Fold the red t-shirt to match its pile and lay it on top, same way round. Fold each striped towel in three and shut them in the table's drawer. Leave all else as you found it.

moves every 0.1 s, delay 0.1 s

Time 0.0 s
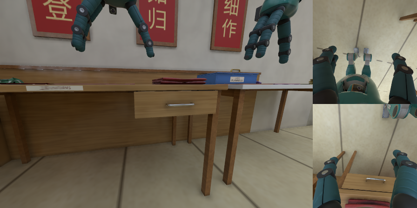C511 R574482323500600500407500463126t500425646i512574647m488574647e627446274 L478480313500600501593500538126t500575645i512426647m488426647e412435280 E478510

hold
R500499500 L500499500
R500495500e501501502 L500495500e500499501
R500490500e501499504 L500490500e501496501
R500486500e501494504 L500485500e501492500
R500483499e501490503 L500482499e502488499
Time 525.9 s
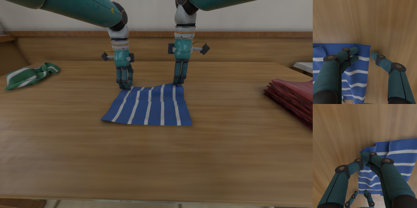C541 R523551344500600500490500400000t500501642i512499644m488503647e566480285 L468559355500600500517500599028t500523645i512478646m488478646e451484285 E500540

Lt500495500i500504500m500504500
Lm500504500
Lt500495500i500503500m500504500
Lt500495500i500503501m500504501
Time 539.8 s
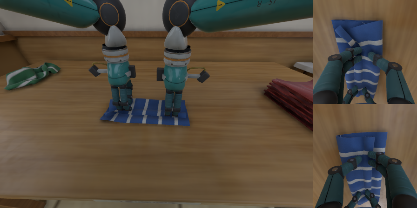C541 R513559313500600500490500401014t500484646i512515647m488515647e577486281 L474559319499600500510500599014t500516645i512485646m488485647e413478282 E500540

hold
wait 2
L500501500
R500501500
R500502500 L500501500
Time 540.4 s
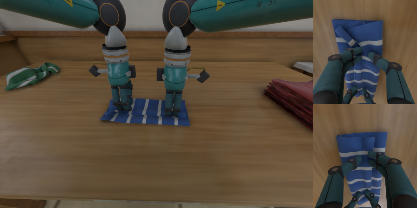C541 R513559313500600500490500401014t500484646i512515647m488515647e577486281 L474559319499600500509500600014t500516645i512485646m488485647e413478282 E500540

R500502500 L500501500
L500502500
R500502500
hold
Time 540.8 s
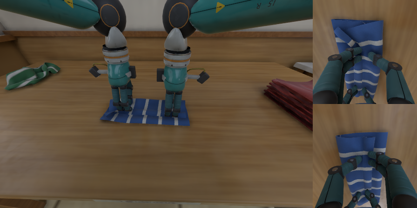C541 R513560313500600500490500401014t500484646i512515647m488515647e577486281 L474559319499600500510500600014t500516645i512485646m488485646e413479282 E500540

R500502500 L500502500
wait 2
Rt500496500i500505500m500504500 Lt500505500i500495500m500494500
R500501499t500487500i500515500m500515500 L500501499t500515500i500485500m500484500
R500501498t500476499i500527500m500526500 L500501497t500526499i500473500m500472500
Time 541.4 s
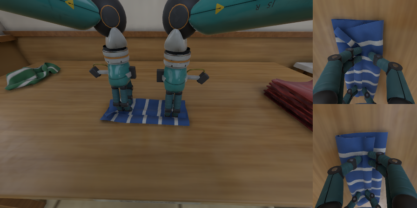C541 R513560313500600500490500401016t500482646i512515646m488515646e577486281 L474559319499600500510500600016t500518645i512484646m488484646e414479282 E500540

R500501497t500471498i500532499m500532499 L499500496t500530498i500468499m500468499
R500500497t500474497m500522498 L499500497t500527498i500472498m500471498
R500500497t500487498i500516498m500515498 L499501497t500519498i500479498m500484498
R500500497t500500501i500502500m500501500 L500501497t500505500i500495500m500500501
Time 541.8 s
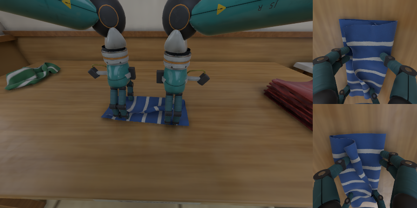C541 R513560312500600500490500401075t500453644i512546645m488545645e578486281 L474559318499600500509500600078t500548644i512453645m488452645e413479282 E500540

R500501497t500517501i500488501m500488501 L500500497t500483501i500515501m500515501
R500502497t500506502i500494502m500495502 L500501497t500492502i500507502m500506502
R500502497t500504501i500494501m500495501 L499501497t500493502i500507502m500506501
R500502496t500508500i500493500m500493500 L499502497t500495500i500504500m500504500
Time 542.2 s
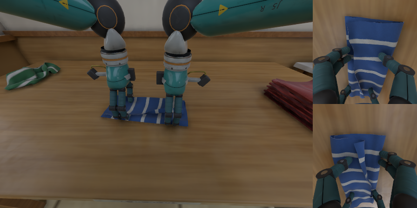C541 R513561311500600501490501401063t500460645i512541646m488540646e578486281 L474560317499600500510500600066t500542645i512458646m488459646e412479282 E500540

R500502496499500500500t500517497i500487498m500486498 L500502497t500484498i500513499m500513499
R500502496t500520496i500486498m500486498 L500502496t500474495i500520497m500520497
R500502496t500513498i500490499m500490499 L499502496t500476495i500519497m500519497
R500501497i500494500m500494500 L499501497t500487497i500512498m500512498
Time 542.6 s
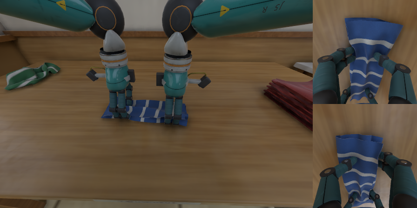C541 R512561309500600500490500401036t500475643i512529645m488528645e578487280 L474560315499600500510500600036t500525643i512471645m488472645e411479282 E500540

R500500497t500501502i500497501 L499500497t500496501i500506500m500506500
R500501497t500499502m500498501 L499501497t500501502i500502501
R500502496 L500501497t500503503i500500502m500501502
R500502496 L500501497
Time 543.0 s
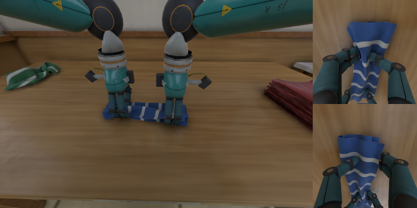C541 R512561308500600500490500401031t500477644i512525646m488524646e579487280 L473560314499600500510500600022t500518643i512479645m488480644e411479281 E500540

Lt500502502m500499501
Rt500500501
Rt500499501i500501501 Lt500501501
Rm500501501 Lt500502501m500499501
hold
Li500499501
Ri500499500
R500502500 L500501500t500502501
R500497500 L500496500t500503501m500498500
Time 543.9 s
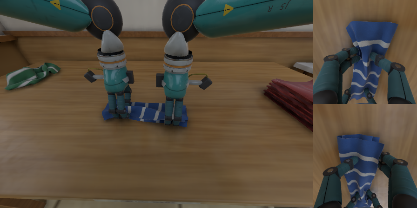C541 R512560308500600500490500401032t500476645i512526647m488524647e579487280 L473560313499600500509500600024t500520644i512477647m488480646e410479281 E500540

R500491499t500497501i500501500m500502500 L500491500500501500500t500505501i500498500m500496501
R500486500t500497500m500502500 L500486500t500506501i500497500m500495501
R500485500t500497500 L500485500m500495500
R501487500 L499487500500500499500m500497500
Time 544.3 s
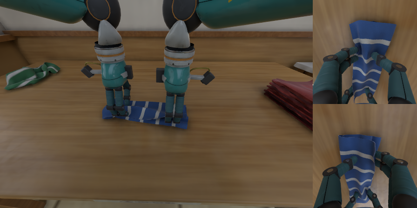C541 R512556307500600500490500401036t500473646i512526647m488526647e580485281 L473555313499600500510500599032t500525646i512475647m488476647e409477281 E500540

R501488499 L497488499t500501500
R503489497 L494489497
R505490495 L491490495
R506491494 L488491493
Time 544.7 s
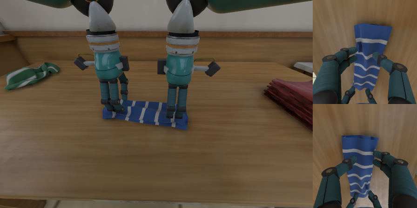C541 R513551307500600500490500401037t500472645i512527647m488526647e581482281 L472550312500600500510500599036t500527646i512474647m488474647e407474280 E500540

R507492494 L486492492
R507493493 L486494492
R507495493 L487496493
R504497496 L492498496
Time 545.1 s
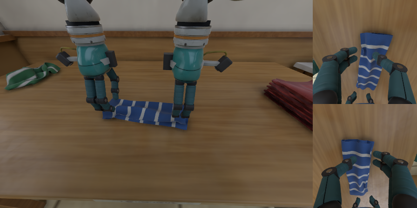C541 R516548304500600500490500401037t500472645i512527647m488526647e585480280 L466547309500600500510500599036t500527646i512474647m488474647e401471278 E500540

L497499498
hold
hold
R500504499 L500504501
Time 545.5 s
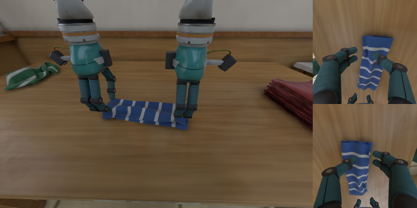C541 R517547303500600500490500401037t500472645i512527647m488526647e586479280 L464547308500600500510500599036t500527646i512474647m488474647e399470277 E500540

R500507498500501500500 L500507501500501500500
R500510497500503500500 L499510501
R499512496500503500500 L498512501500501500500
R499514496500503500500 L498514501
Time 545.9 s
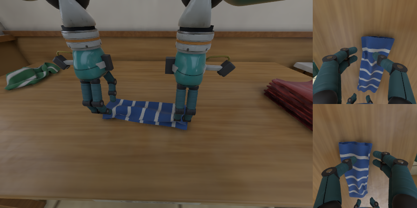C541 R517550302500600500487500401037t500472645i512527647m488526647e586481279 L464550309500600500511500599036t500527646i512474647m488474647e399472277 E500540

R499515496500504500500 L499514502500501500500
R499514497500504500500 L499514502500502501500
R499513497500503500500 L499513501
R499511497500502500500 L499511501500501500500
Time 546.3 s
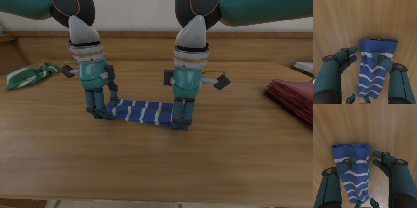C541 R516556301500600500482500402037t500472645i512527647m488527647e585485279 L463556309500600500513500599036t500527646i512474647m488474647e400475277 E500540

R500508497500502500500 L499508501
R500505499 L499505500
L500502500
hold
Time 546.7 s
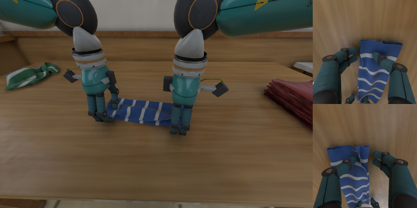C541 R516559300500600500480500402037t500472645i512527647m488527647e585487278 L463558310500600500514500599036t500527646i512474647m488474647e400477277 E500540

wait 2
R500501500 L500501500
R500502500 L500502500
R500503500 L500503500
R500503500 L500503500
L500504500
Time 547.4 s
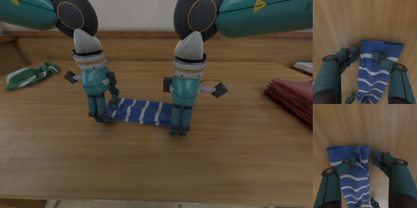C541 R516560300500600500480500402037t500472645i512527647m488527647e585487278 L463559310500600500514500599035t500527646i512474647m488474647e400477277 E500540

R500503499
Lt500501500
Rt500499501
R500502500
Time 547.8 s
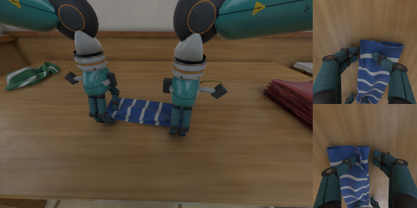C541 R516560300500600500480500402037t500472645i512527647m488527647e585487278 L463560310500600500514500599035t500527645i512474647m488474647e400478277 E500540

Rt500498501
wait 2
Rt500504500i500495500m500495500 Lt500496501i500506500m500505500
R501502502t500505500 L500502501
R501502503i500495500m500495500 L500502502m500505500
R501502503t500504500i500495500m500495500 L500502502t500495500i500506500m500505500
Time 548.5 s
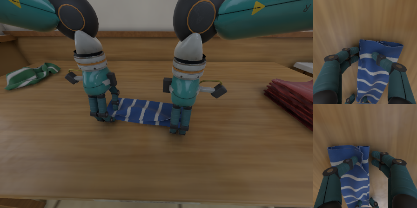C541 R516560300500600500480500402030t500476645i512523647m488523647e585487278 L463559311500600501514499599029t500524646i512479647m488478647e400478277 E500540

R501502502t500504500i500495500m500495500 L500502502t500495500i500506500m500505500
R501502502t500504501i500495500m500495500 L500502502t500495500i500506500m500505500
R501502502t500504501i500495500m500495500 L500502502t500495500i500506500m500505500
R501502502t500504501i500495500m500495500 L500502502t500495500i500506500m500505500
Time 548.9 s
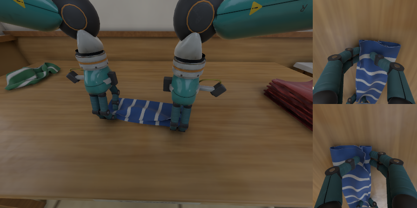C541 R516560302500600500480500402020t500480645i512518647m488518647e585487278 L463559312500600501514499599019t500520645i512484647m488483647e401478277 E500540

R501502502t500505500i500495500m500495500 L500503502t500495500i500506500m500506500
R501502502t500505500i500494500m500494500 L500503502t500495500i500506500m500506500
R501502502t500505500i500494500m500494500 L500502502t500495500i500506500m500506500
R501503502t500505500i500494500m500494500 L500502502t500495500i500506499m500506499
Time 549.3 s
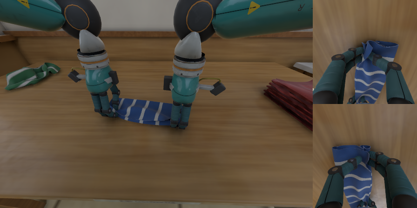C541 R516560303500600500480500402011t500485646i512513647m488513647e585487278 L464559313500600501514500599008t500515645i512491647m488488647e402478278 E500540

R501503502t500501500i500493499m500493499 Lt500495500i500506499m500506499
Ri500492499m500492499 L499503501t500495500i500506500m500506500
R501502501i500493499m500493499 Lt500499500
Ri500493499m500493499 L499503500i500503499m500506500
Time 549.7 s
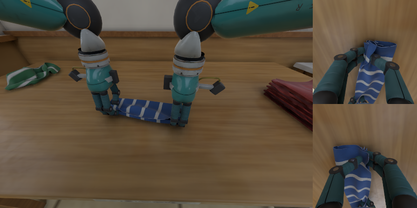C541 R516560303500600500480500402005t500485646i512508647m488508647e585487279 L464559314500600500514500599002t500512646i512493648m488493647e402478278 E500540

R501503501i500493499m500493499 Lt500496499i500505498m500503499
Rt500507497i500494497m500494497 L499503501t500485494i500512494m500509495
Rt500518492i500487493m500487493 Lt500476488i500519490m500516491
Rt500527486i500481489m500481489 Lt500470482i500525486m500521488
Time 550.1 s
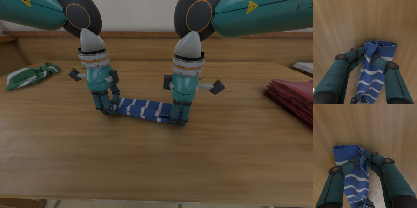C541 R516560303500600500480500402002t500485646i512504647m488504647e585487279 L464559314500600500514500599001t500512646i512494648m488495647e402478278 E500540

Rt500529484i500479488m500479488 Lt500471483
Rt500528485
Li500524487
hold
R501500500 L499500500
R501496501 L500496501
R501491502 L500491502
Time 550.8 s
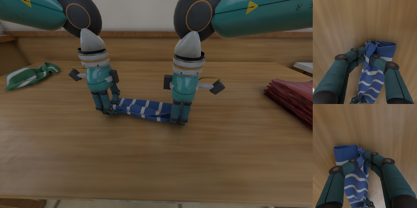C541 R517560303500600500480500402000t500487645i512503646m488504646e585487279 L463559313500600500514500599000t500511646i512495647m488496646e402478278 E500540

R500487503 L500486503
R500484503 L500484503
R500484503 L500485503
R501486502 L500487503
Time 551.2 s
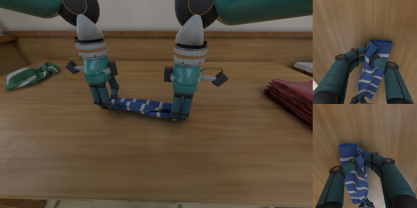C541 R517554304500600500480500402000t500487645i512503646m488503646e585484279 L464553314500600500514500599000t500511646i512495647m488496646e402475278 E500540

R500489502 L500489502
R500492502 L500492501
hold
L500500500
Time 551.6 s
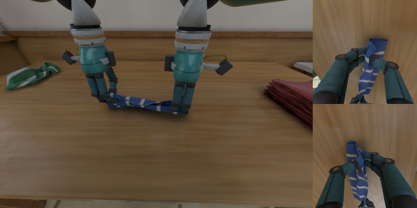C541 R517549305500600500480500402000t500487645i512503646m488503646e585481280 L464548315500600500514500599000t500511646i512495647m488496646e401472278 E500540

hold
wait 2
R500497500 L500497501
R500492501 L500492503
R501488502 L501488504
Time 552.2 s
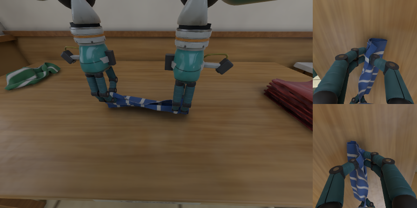C541 R517549305500600500480500402000t500487645i512503646m488503646e585481280 L464548315500600500514500599000t500511646i512495647m488496646e402472278 E500540

R501486503 L501486503
R502484504 L502484503499500500500
R503482505 L502482503
R504482505 L503481502500499500500
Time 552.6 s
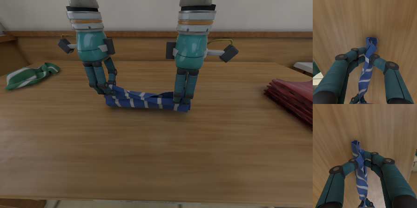C541 R517542307500600500480500402000t500487645i512503646m488503646e586478280 L464542317500600500514500599000t500511646i512495647m488496646e402469279 E500540

R504481506500498499500 L504480500500498500500
R505480506500495499500 L505481499500497500500
R507481507500493500500 L506482498500496500500
R509482508500493500500 L508482497500495500500
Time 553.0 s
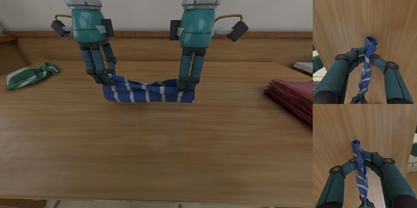C541 R519534309501600500483500401000t500487645i512503646m488503646e587473280 L466533317500600499511501599000t500511646i512495647m488496646e403465279 E500540

R510484508499493500500 L508483496499495500500
R509486507499494500500 L508485496499496500500
R508487506500495500500 L508487495500497500500
R507490505500495500500 L507490495500497501500
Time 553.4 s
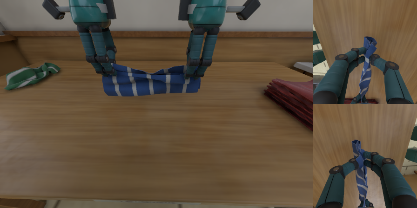C541 R523527312500600499493499400000t500487645i512503646m488503646e589469280 L469526316500600499504501600000t500511646i512495647m488496646e404461280 E500540

R506493504500496500500 L506492496
R504496503 L503496498500499500500
hold
hold
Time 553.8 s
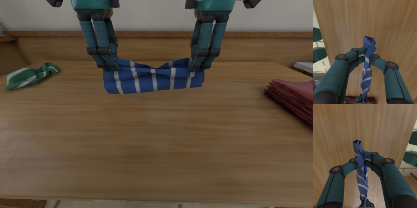C541 R526523314500600499499499400000t500487645i512503646m488503646e590467279 L472522314500600499501501600000t500511646i512495647m488496646e405459280 E500540

hold
hold
hold
L500500501
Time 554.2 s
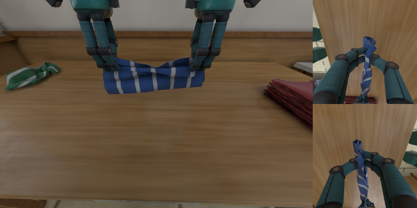C541 R526523314500600500498500400000t500487645i512503646m488503646e590467279 L472522314500600499501501600000t500511646i512495647m488496646e405459280 E500540

R500500501
hold
hold
hold
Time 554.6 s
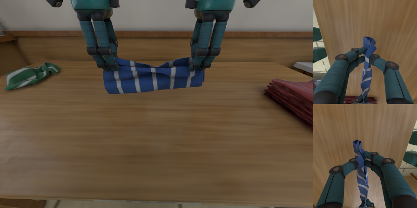C541 R526523314500600499498499400000t500487645i512503646m488503646e590467279 L472522314500600499501501600000t500511646i512495647m488496646e405459280 E500540

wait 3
B500500499
B500500494
B501499487
B502498480
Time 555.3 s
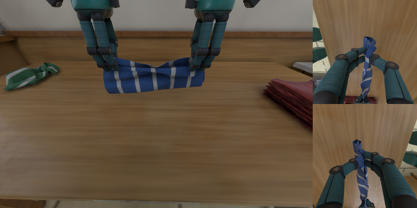C541 R526523314500600500498500400000t500487645i512503646m488503646e590467279 L472522314500600499501501600000t500511646i512495647m488496646e405459280 E500540

B502498474
B502498467
L500500500 B503497461
B503497455
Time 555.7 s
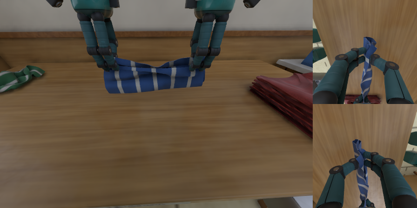C541 R526523314500600499498499400000t500487645i512503646m488503646e590467279 L472523314500600499501501600000t500511646i512495647m488496646e405459280 E500540

B503496449
B504496444
B504496439
B504495434
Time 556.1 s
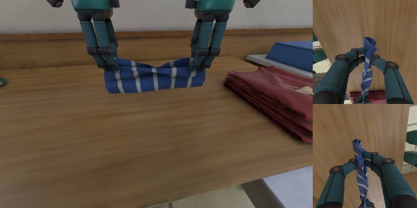C541 R526523314500600500498500400000t500487645i512503646m488503646e590467279 L472523314500600499501501600000t500511646i512495647m488496646e406459280 E500540

B505495429
B505495426
B505494423
B505494420
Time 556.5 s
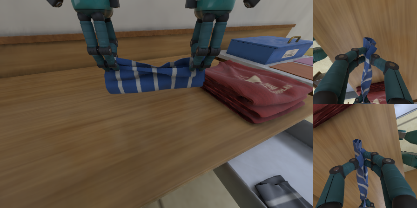C541 R526523314500600500498500400000t500488645i512503646m488503646e590467279 L472522314500600499501501600000t500511646i512495647m488496646e406459280 E500540

B506494418
B506494416
B506494414
B505493414
